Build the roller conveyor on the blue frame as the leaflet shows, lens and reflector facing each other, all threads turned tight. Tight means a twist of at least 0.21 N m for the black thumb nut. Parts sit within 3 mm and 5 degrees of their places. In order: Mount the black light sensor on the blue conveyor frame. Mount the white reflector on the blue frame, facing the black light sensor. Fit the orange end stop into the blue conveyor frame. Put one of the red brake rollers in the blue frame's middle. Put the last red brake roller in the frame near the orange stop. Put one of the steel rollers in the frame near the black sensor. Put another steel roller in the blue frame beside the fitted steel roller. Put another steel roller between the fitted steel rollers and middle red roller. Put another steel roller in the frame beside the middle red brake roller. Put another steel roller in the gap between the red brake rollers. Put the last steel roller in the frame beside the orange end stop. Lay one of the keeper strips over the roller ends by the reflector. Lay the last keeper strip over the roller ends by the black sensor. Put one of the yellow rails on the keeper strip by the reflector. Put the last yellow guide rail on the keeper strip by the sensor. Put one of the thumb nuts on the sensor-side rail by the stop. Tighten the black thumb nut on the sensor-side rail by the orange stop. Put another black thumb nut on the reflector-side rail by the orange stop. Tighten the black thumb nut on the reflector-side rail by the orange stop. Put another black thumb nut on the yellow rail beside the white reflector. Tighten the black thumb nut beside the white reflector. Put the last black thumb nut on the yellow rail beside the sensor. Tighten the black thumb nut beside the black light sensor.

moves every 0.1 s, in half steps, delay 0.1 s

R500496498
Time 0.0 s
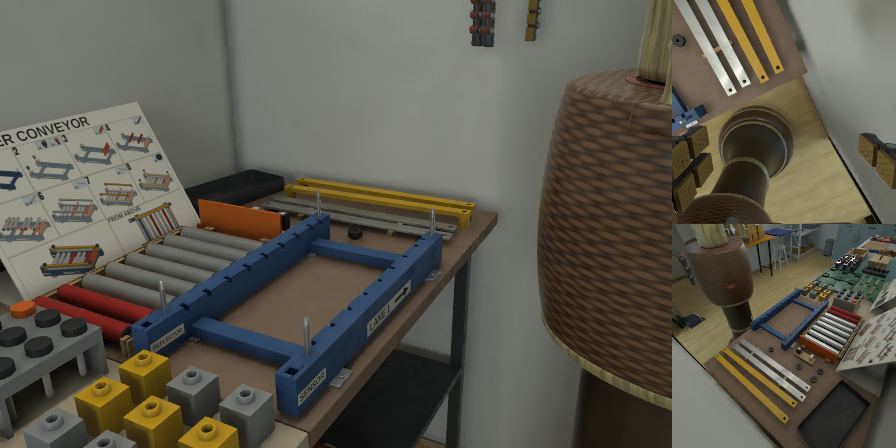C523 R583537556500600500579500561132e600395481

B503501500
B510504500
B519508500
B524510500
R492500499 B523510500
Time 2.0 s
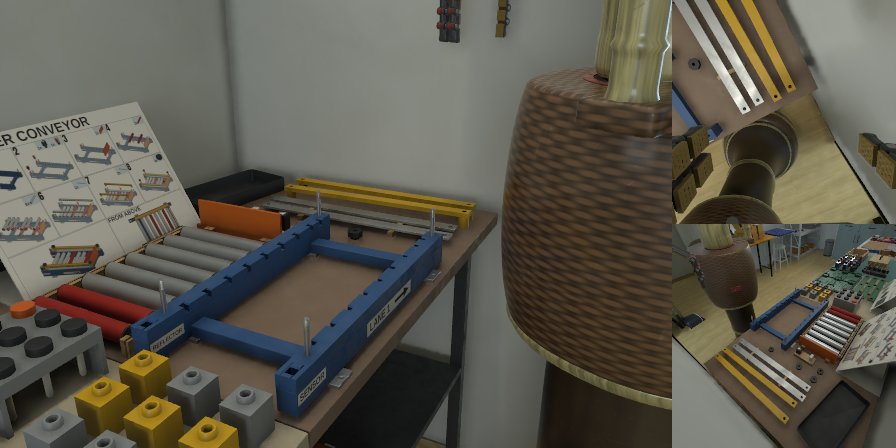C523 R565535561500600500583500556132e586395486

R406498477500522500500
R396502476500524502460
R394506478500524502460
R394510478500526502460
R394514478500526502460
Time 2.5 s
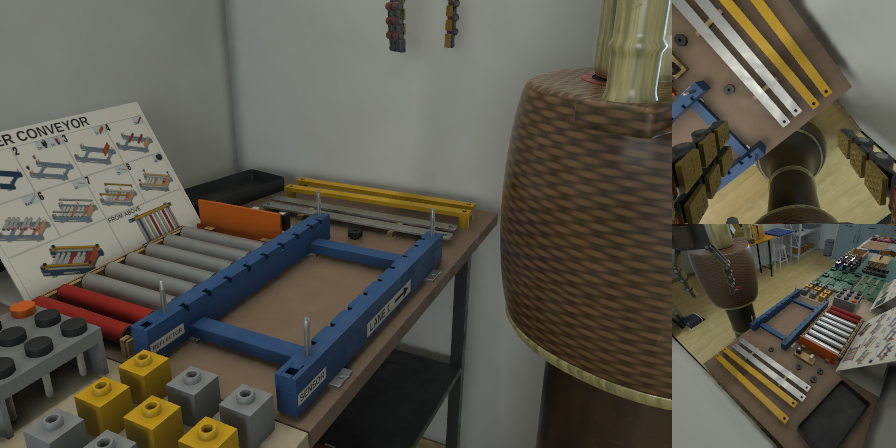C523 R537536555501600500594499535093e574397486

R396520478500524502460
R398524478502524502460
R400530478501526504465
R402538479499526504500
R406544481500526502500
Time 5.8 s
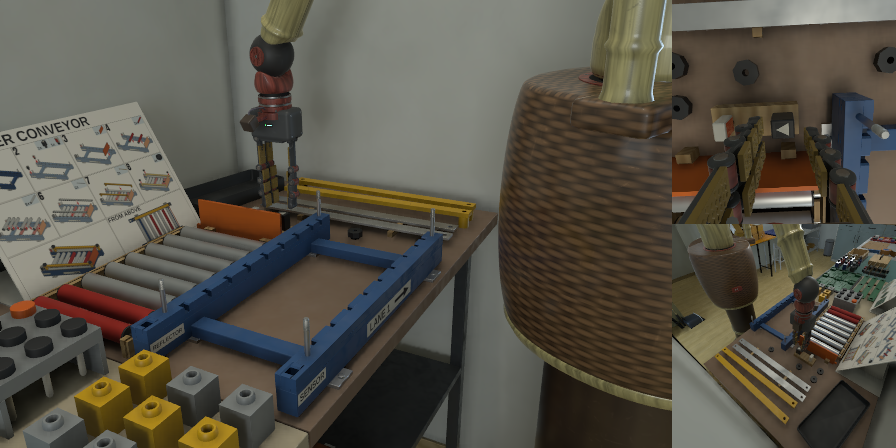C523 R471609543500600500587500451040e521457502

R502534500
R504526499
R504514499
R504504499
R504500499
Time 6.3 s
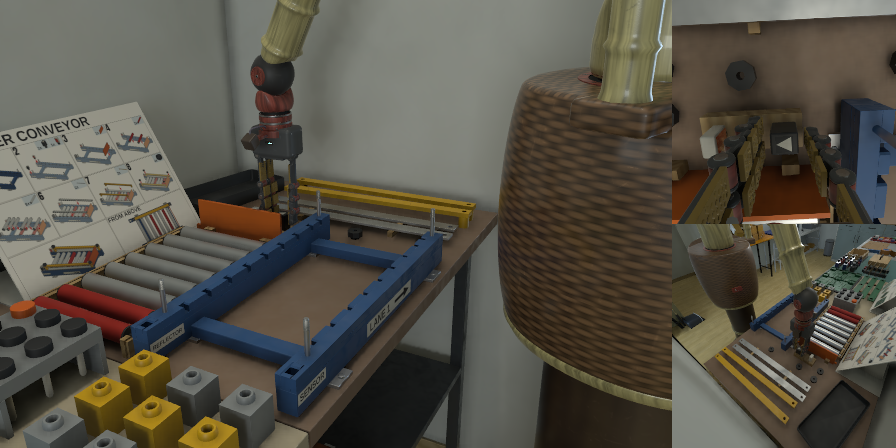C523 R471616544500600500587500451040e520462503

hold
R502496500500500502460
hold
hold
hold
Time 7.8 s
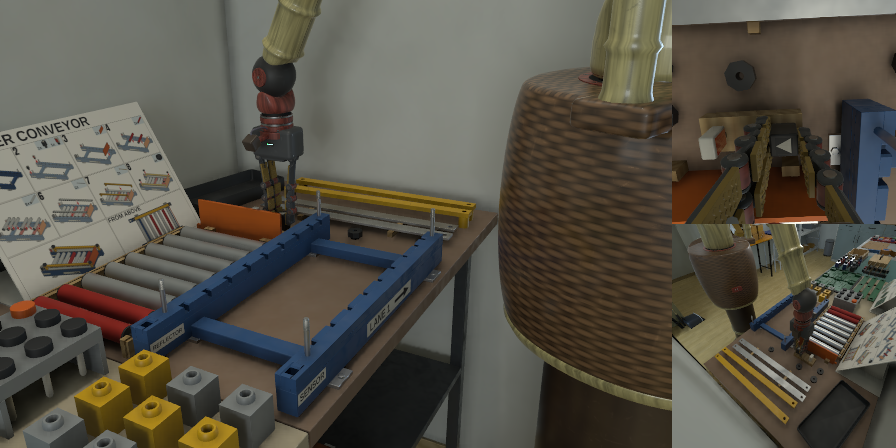C523 R471616543500600500587501451025e520461503

R502424500
R505412495
R505406476
R508414453500500498500
R510432429
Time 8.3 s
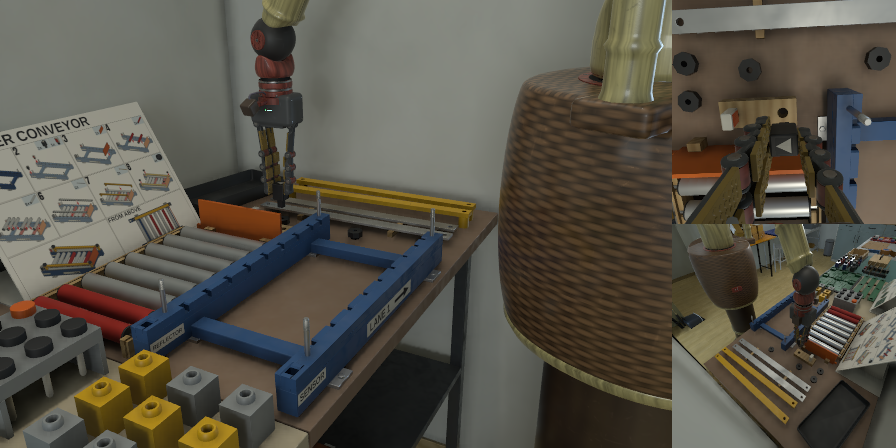C523 R472595540499600501587502451025e525441496

R510450411
R513468401
R514478399
R514486397
R514490397
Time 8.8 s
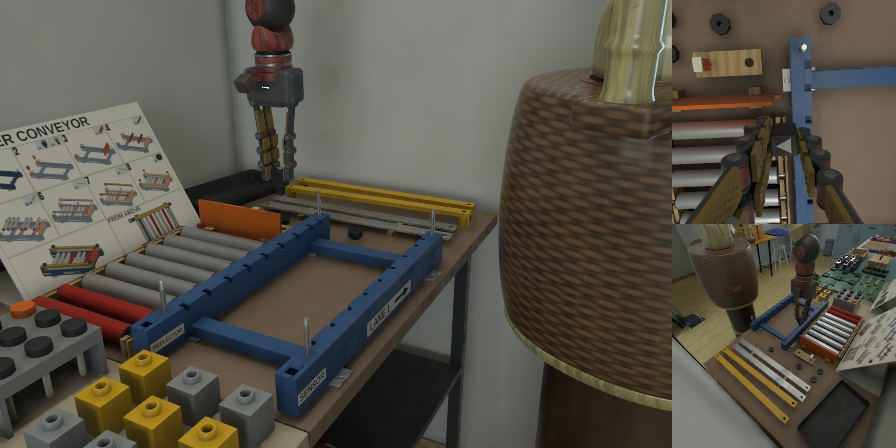C523 R474586517499600502587501451025e526430484

R514494397
R514496397
R514498397
R514498397
R514496397
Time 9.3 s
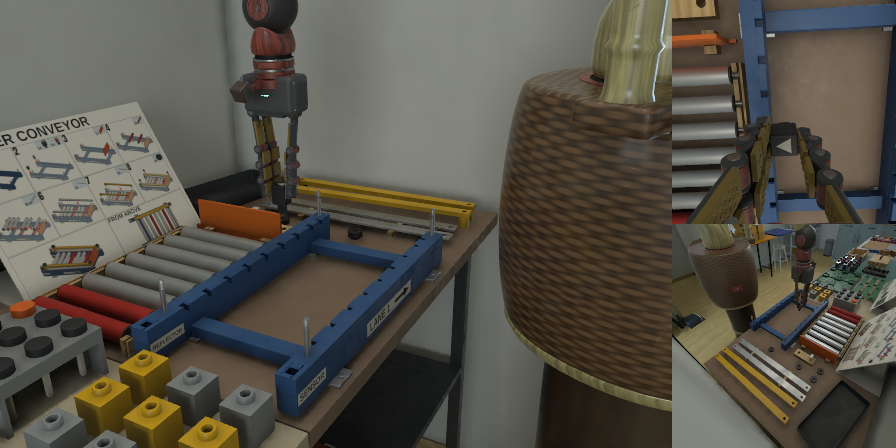C523 R477585486500600502587501451025e525423465

R516498397
R514498397
R514498397
R514498397
R512498397
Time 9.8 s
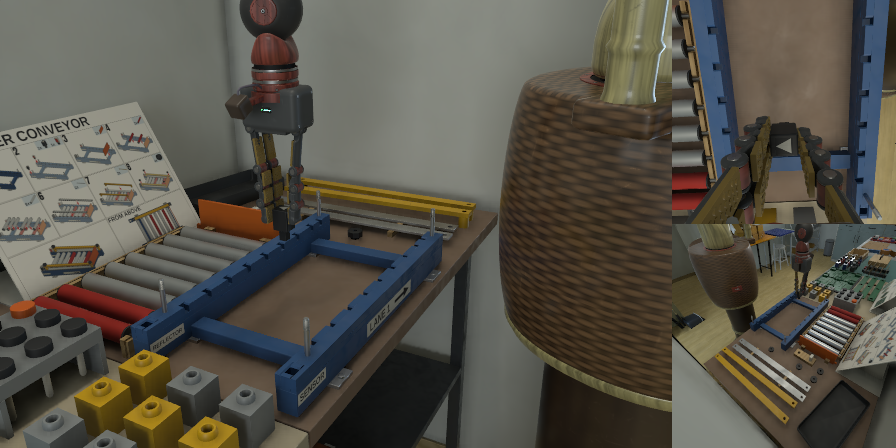C523 R480585457500600502587501451025e524420447

R512496397
R514498397
R514498397
R512500397
R512502397
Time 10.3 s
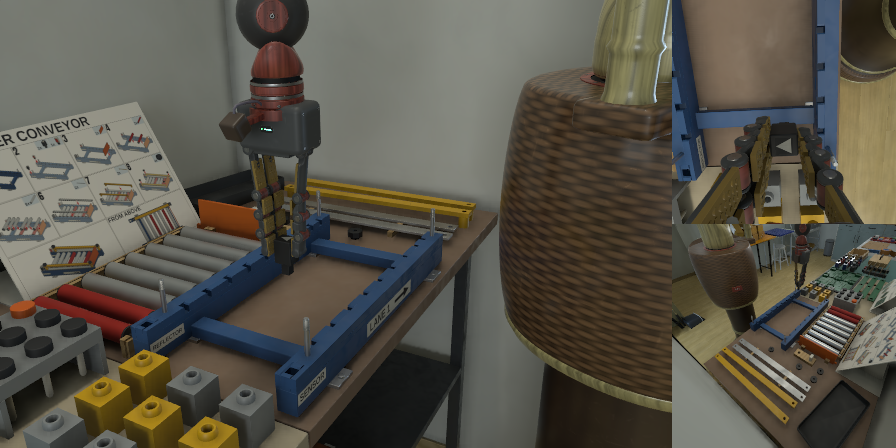C523 R483585432500600502587501451025e525419433

R512510399
R510528413
R509546431
R505556462
R501556490
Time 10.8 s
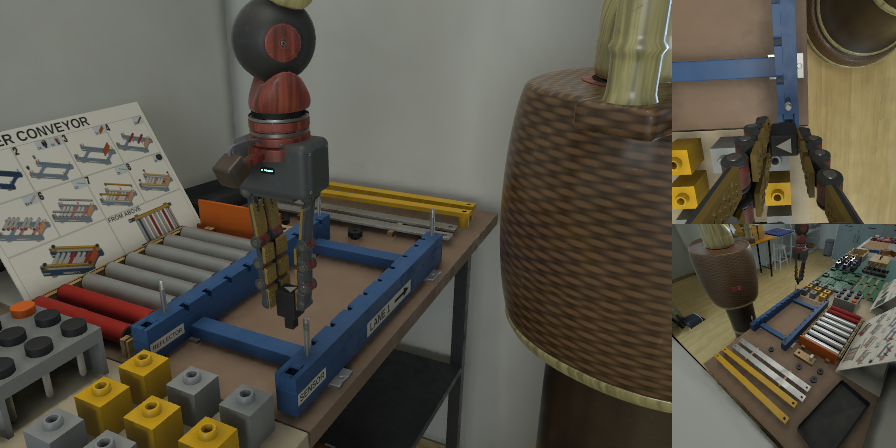C523 R486593406500600501587501451025e522428415

R502542502
R504524503
R502508498
hold
hold
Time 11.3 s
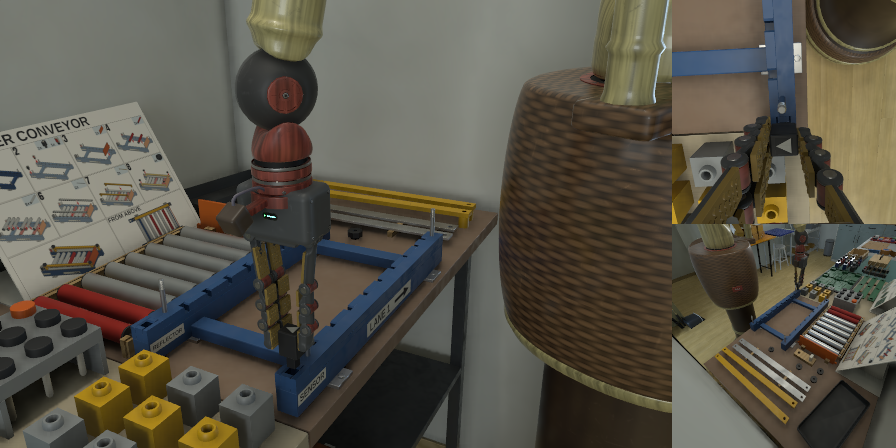C523 R486602406500600500587500451025e519433414

R502496500
hold
hold
hold
R498498498500498500500
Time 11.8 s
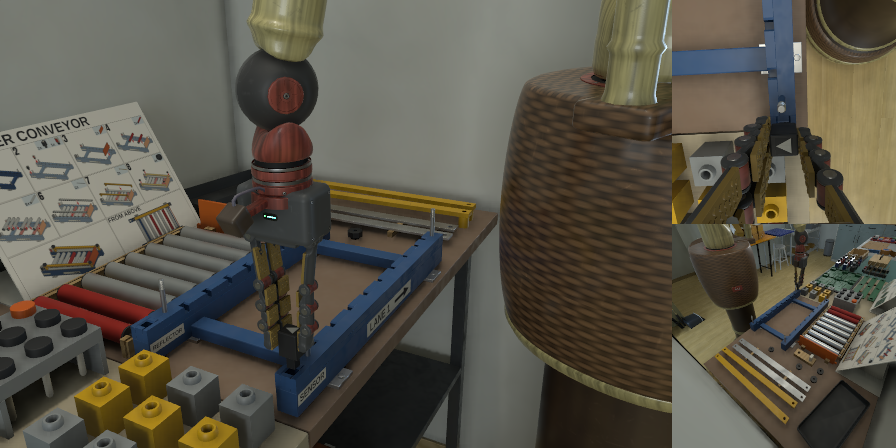C523 R486602406500600500587500451025e519433414

R499500496
R500504498
R502508500
R504508501
R504508501
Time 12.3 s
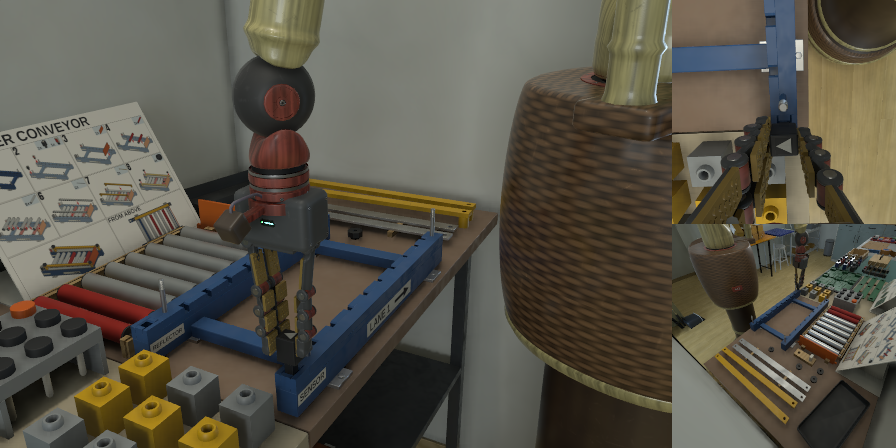C523 R485604405500600500587500452025e517435414

R502508500
R502508500
R502508500
R502506500
hold
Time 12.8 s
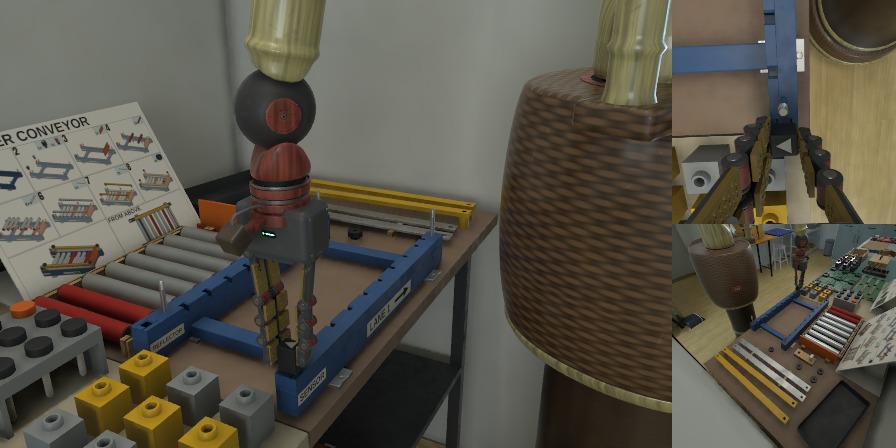C523 R485607405500600500587500452025e516438414

hold
R502498500500500500510
R502498500500500500508
hold
hold
hold
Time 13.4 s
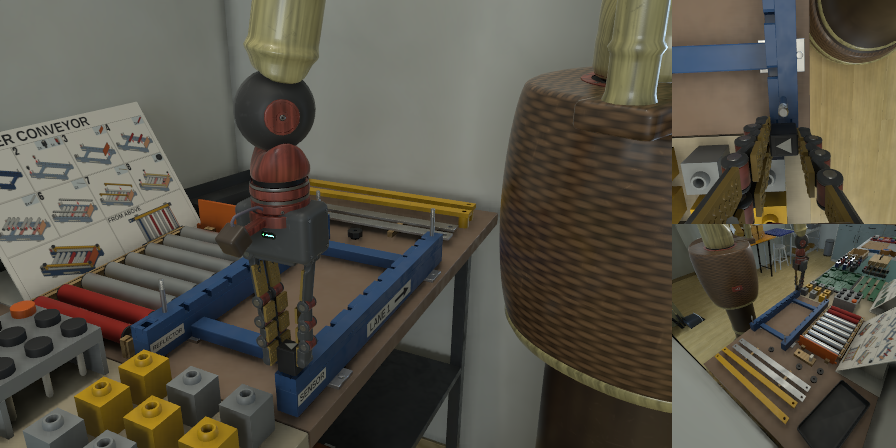C523 R485607405500600500587500452026e516438414

hold
hold
hold
R504478499
R504458503500500500497
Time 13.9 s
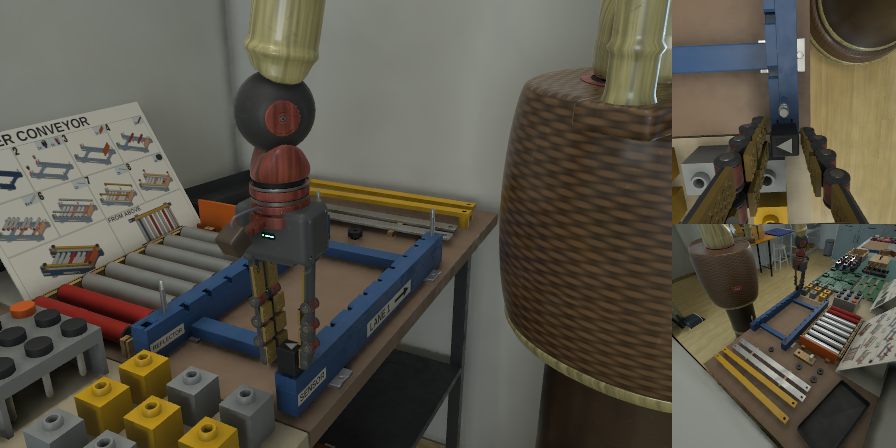C523 R485607405500600500587500451033e516438414

R498440516
R497436534
R489446565
R484462591
R480478604
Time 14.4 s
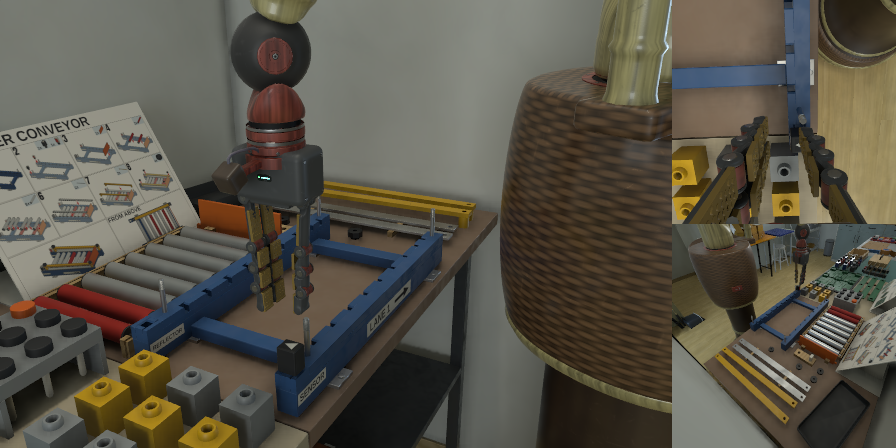C523 R482592419500600500587500452030e521425425

R480488606
R482494606
R482496606
R482496606
R482496606
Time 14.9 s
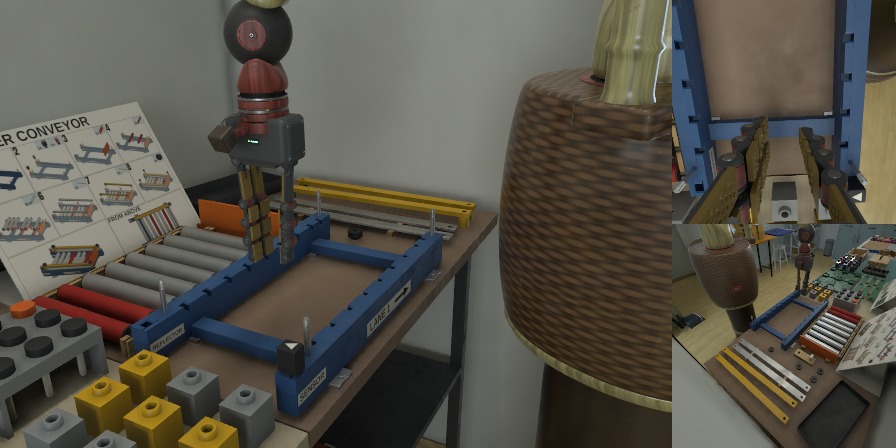C523 R476591448500600499587500451030e520426445

R482496606
R481498608
R481498608
R479496608502498502500
R482496606
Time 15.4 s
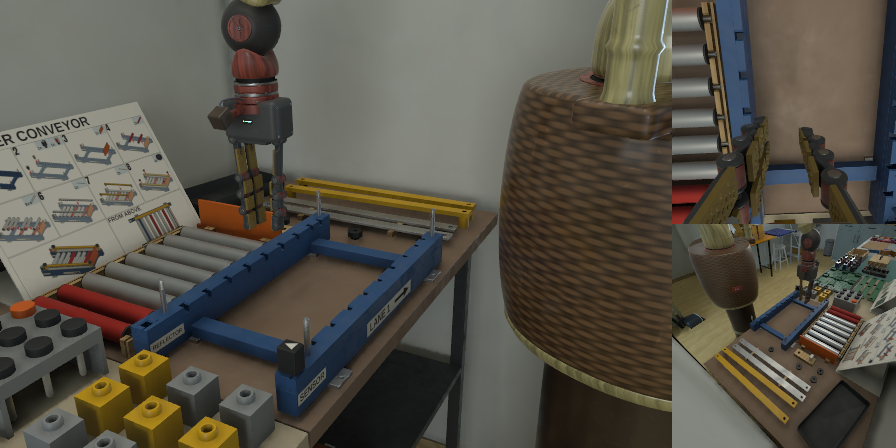C523 R471591478500600499588500452030e520429463

R482498606
R482498606
R480496606
R479496608
R482498606
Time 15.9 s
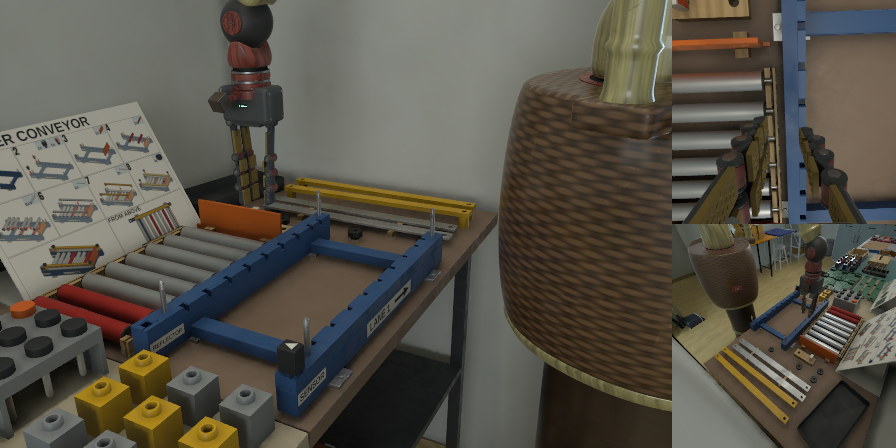C523 R465591507500600499588500452030e520436479

R482500606
R482502606
R482508605
R482516603
R483530597
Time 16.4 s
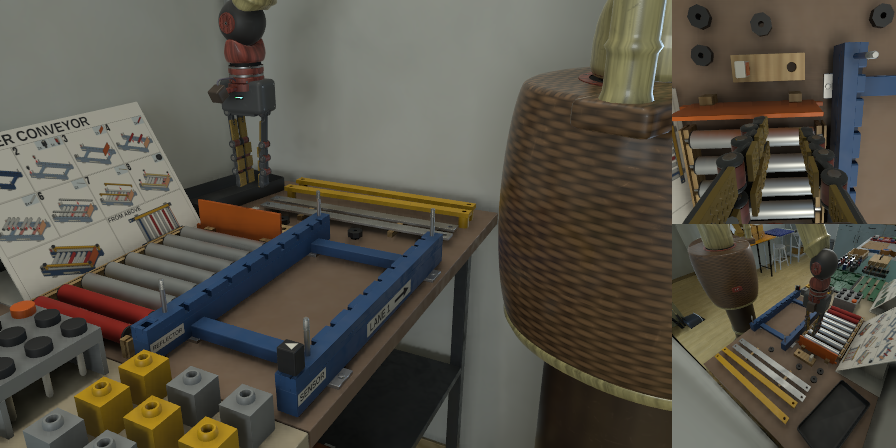C523 R460593534500600499588500452030e520445491

R484540587
R490548561
R495548536
R498538512504498503500
R502522500
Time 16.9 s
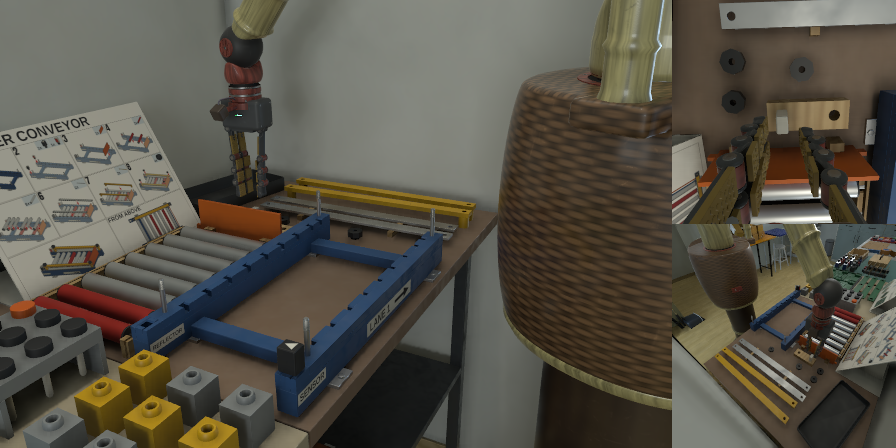C523 R456605552500600499588500452030e518463503

R503508496
Re489516509
hold
R502496500
R502498500
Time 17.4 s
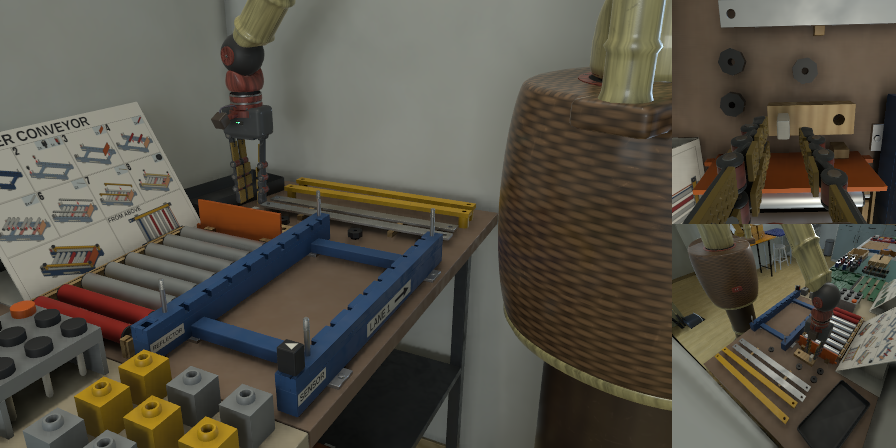C523 R456607552499600501588501453030e517465503

R502508500500502500500
R502520498500504500500
R504532499
R502534500
R504526501
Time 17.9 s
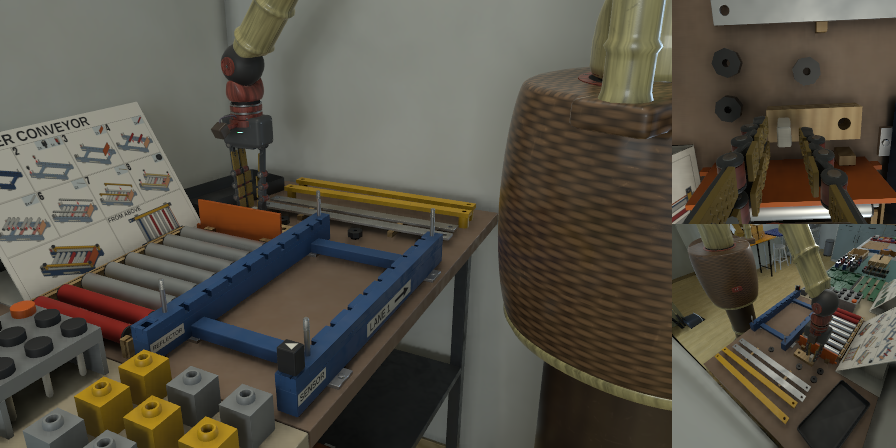C523 R456615552500600501587500451030e516472504

R502514500
R504504499
hold
hold
R502496498500500500470
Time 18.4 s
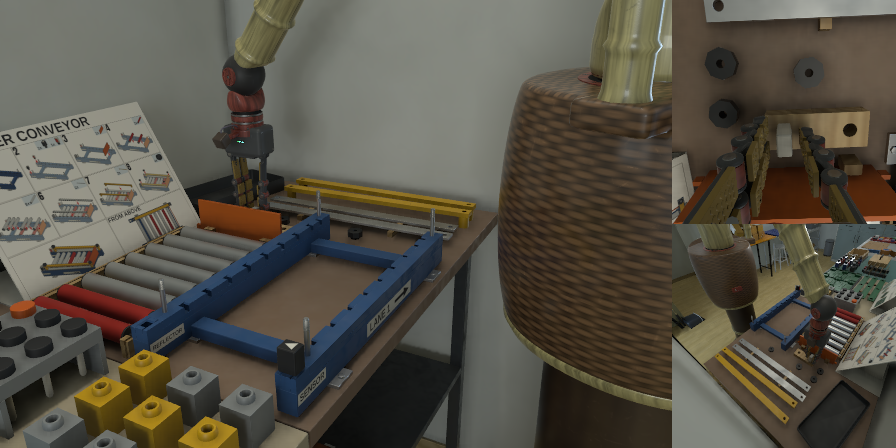C523 R456617552500600501587501452030e516473504

hold
hold
hold
hold
hold
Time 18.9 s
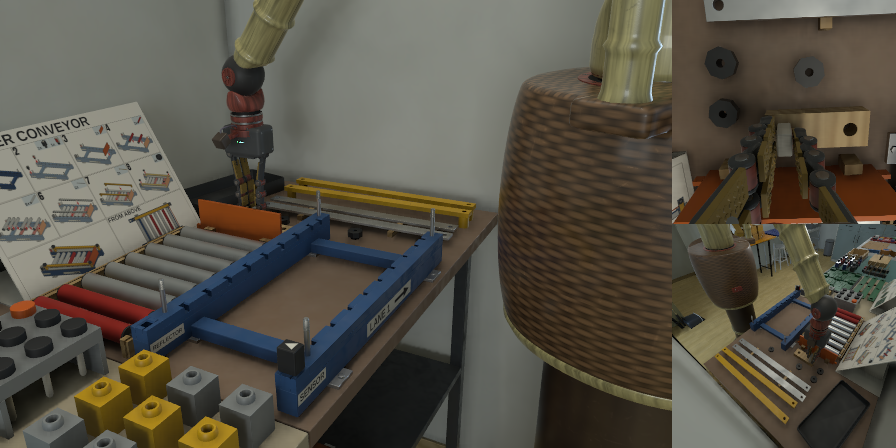C523 R456617552500600501587501451014e516474504

hold
hold
hold
hold
hold
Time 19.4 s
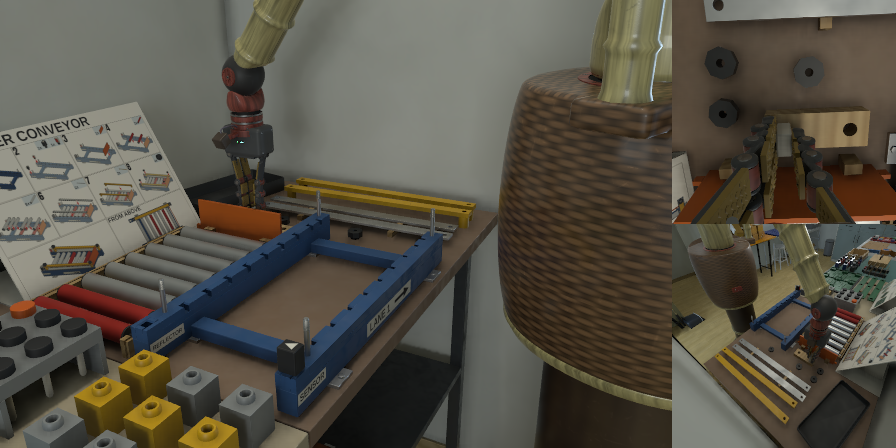C523 R456617552500600501587501451013e516474504

hold
R504472499
R504448499
R502422500
R503410494
R498404473
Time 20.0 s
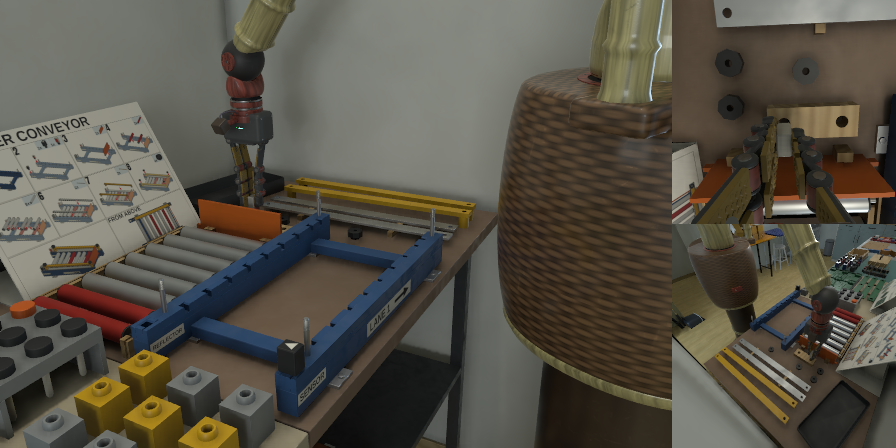C523 R456605552499600501587501452013e518461502

R493412449
R488432424
R484450409
R483468399
R482476397
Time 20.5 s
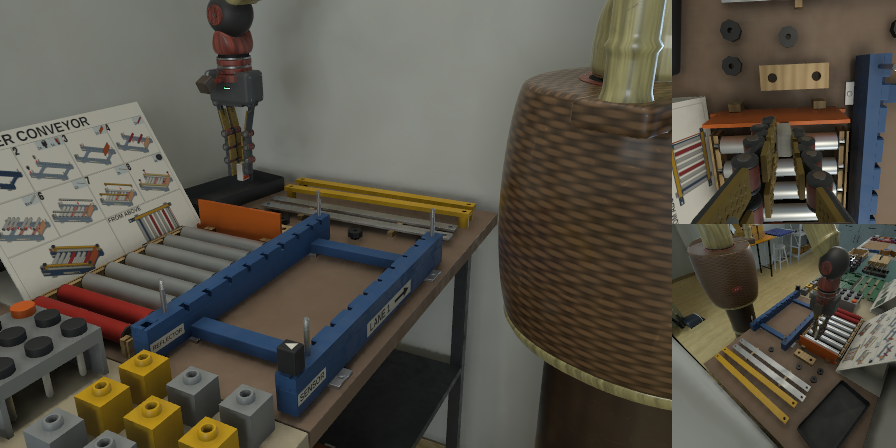C523 R452587533499600501587501451013e517444489

R484486397
R484490397
R484494395
R482494395
R482496395
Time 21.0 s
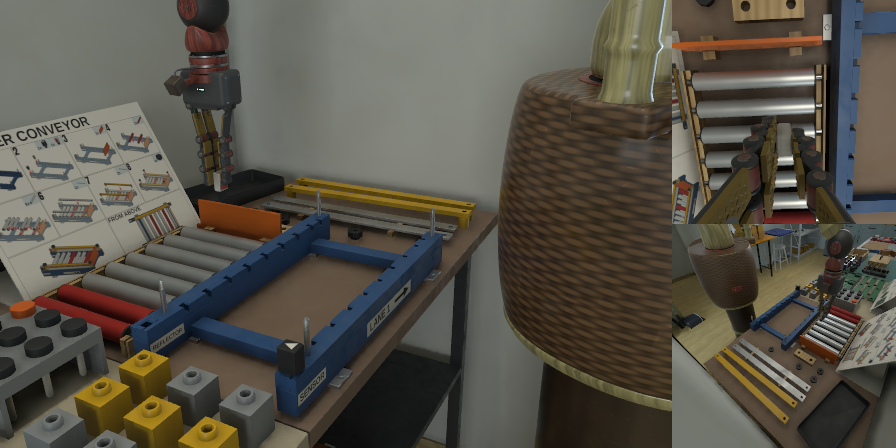C523 R447585505500600501587501451013e513438473

R484496395
R484498395
R484496395
R484496397
R482496397
